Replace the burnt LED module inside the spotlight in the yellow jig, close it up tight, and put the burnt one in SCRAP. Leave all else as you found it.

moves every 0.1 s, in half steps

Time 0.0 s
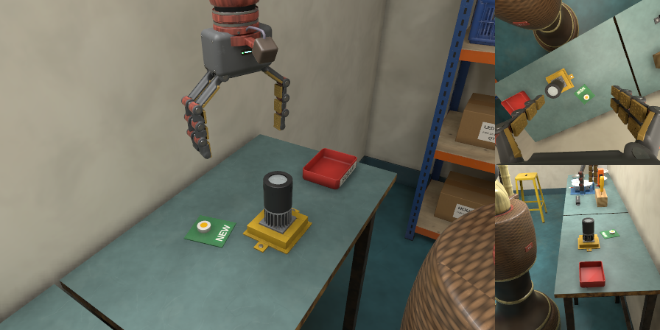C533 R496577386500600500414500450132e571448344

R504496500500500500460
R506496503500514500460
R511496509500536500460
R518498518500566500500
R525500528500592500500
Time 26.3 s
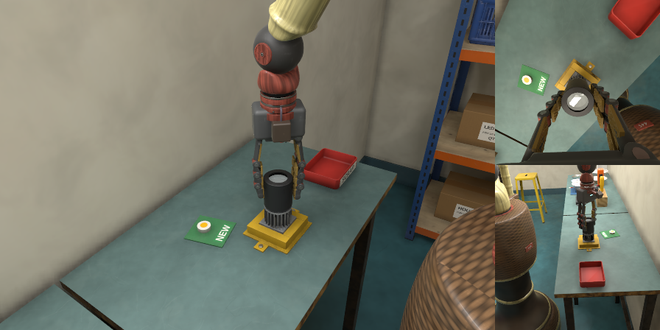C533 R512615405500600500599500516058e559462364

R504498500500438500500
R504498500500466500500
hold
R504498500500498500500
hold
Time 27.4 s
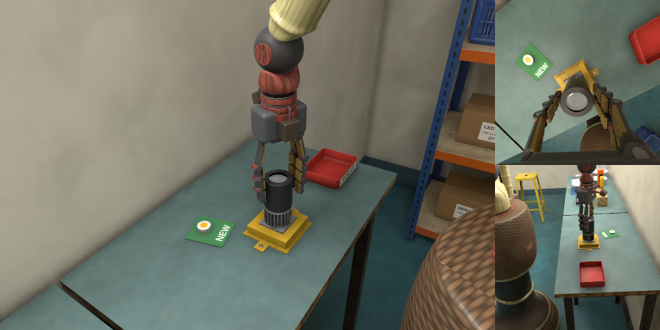C533 R512616405500600499589500545068e559462364

R500496500500504500500
R502496500500522500500
R502496500500546500500
R502496500502576500500
R502496500502600500500
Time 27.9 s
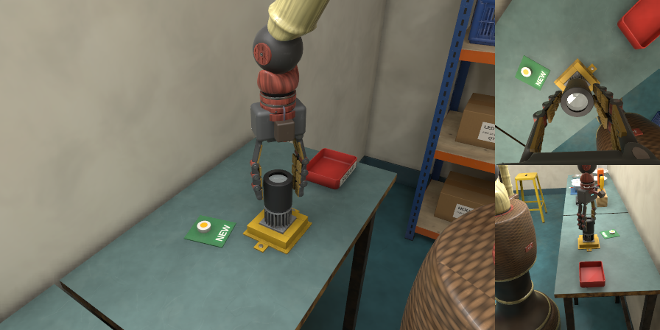C533 R512615405501600500599499514068e559462364

R504496498500610500500
R504496500500610502500
R502498500500610502500
R502498500500612500500
R502498498500612500500
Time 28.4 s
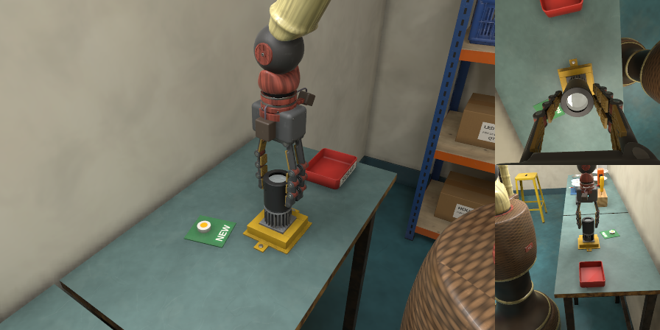C533 R512615405500600500565500424068e559462364

R502496500500612500500
R504496500500610500500
R504496500500610500500
R504496498500612500500
R502496498500608500500
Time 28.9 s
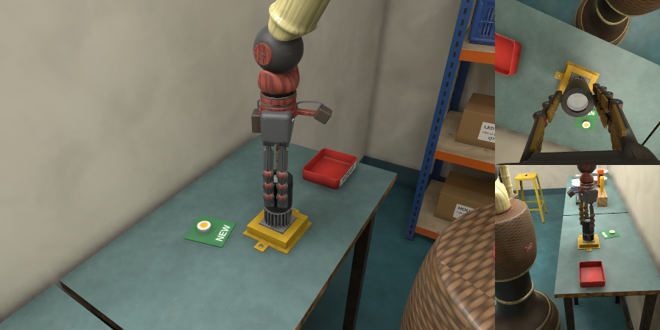C533 R512615405500600500471500404068e559462363

R502498500500588500500
R502498500500564500500
R504496500500536500500
R502496500
hold
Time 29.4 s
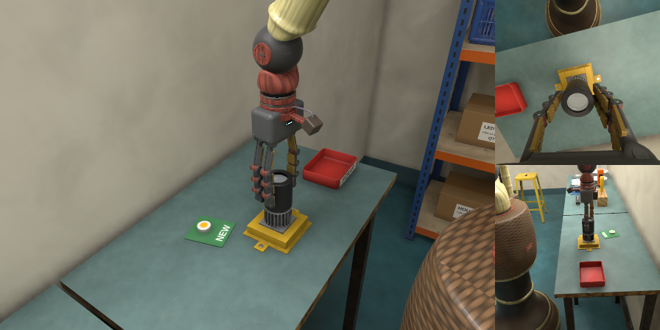C533 R512615405501600500428500430068e559462364

hold
R504496500500500502460
R504496500500500502460
R504496500500500500460
R502498498
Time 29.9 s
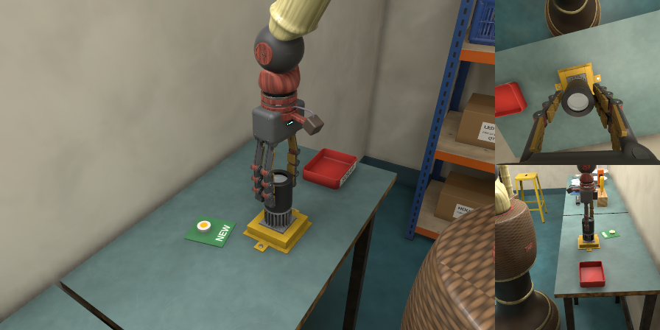C533 R512615405500600500428500430068e559462364

hold
R502498500500500500460
R504496500500500500460
R504496500500500500490
R502496500500496500490
